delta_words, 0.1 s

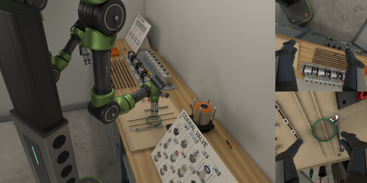R 98 845 1074, 0 100 0, 2 0 -100, 103, tips 0 -60 146, 12 60 147, -12 59 147. L -340 644 1368, 0 100 0, -46 0 89, 126, tips 0 75 145, 12 -74 147, -12 -74 147. Base. Camera 1780, 0 55 83, 100 -1 0

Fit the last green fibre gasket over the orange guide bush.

R down 3 near 1 ccw 2 open 1t500500500i500500500m500500500 L right 0 B500500500
